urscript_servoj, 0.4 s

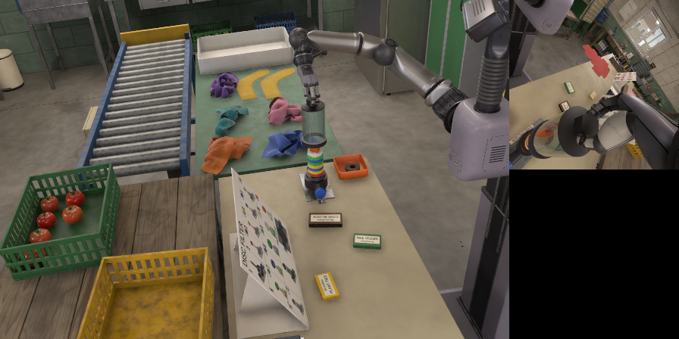R joints 134 48 53 57 -28 -101 -83, 494 -274 357, 1 0 -100, -6 100 0, 31, tips 12 16 104, 20 60 105, 5 60 106, -8 37 46. Torso joints 772. Base. Camera 750 1170 1093, -2 -83 -56, -99 10 -10
servoj([2.3402, 0.8375, 0.9175, 0.9887, -0.4865, -1.7711, -1.4534])
rq_move(156)
set_thumb([0.012, 0.016, 0.104])
set_index([0.020, 0.060, 0.105])
set_middle([0.005, 0.060, 0.106])
set_ring([-0.008, 0.037, 0.046])
set_torso([0.772])
set_base([0.000, 0.000, 0.0000])

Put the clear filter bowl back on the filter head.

servoj([2.2877, 0.8321, 0.9291, 0.9815, -0.4770, -1.8014, -1.5626])
rq_move(204)
set_thumb([0.014, 0.036, 0.099])
set_index([0.019, 0.051, 0.103])
set_middle([0.005, 0.051, 0.103])
set_base([0.000, 0.000, -0.0001])
